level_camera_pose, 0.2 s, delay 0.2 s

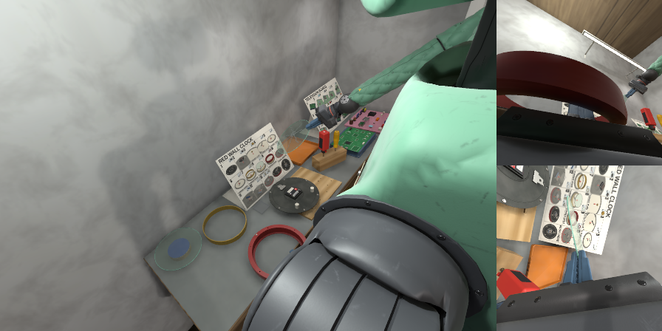R 208 585 1021, -77 57 27, -60 -80 -3, 1. L 42 846 511, -25 -88 41, 85 0 53, 0. Base. Camera 888, -10 60 79, 99 16 0
R552646505423557527440420497001 L511712378475412541585500553000 B500500500

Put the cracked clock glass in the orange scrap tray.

R560641528425559530438422500000
